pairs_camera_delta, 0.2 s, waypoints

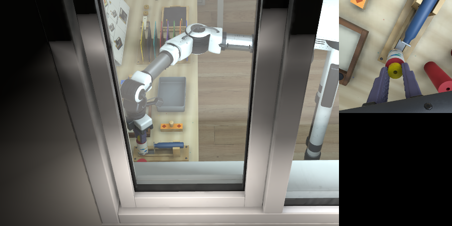R -101 83 1760, 7 68 73, 63 53 -56, 23. Base. Camera 1433, -6 -68 -73

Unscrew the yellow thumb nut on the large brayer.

position x=+0 y=+0 z=+0 rotation rx=-0.1 ry=-4.1 rz=-4.5 grip=+10 | base forward=+0 left=+0 turn_left=+0.0
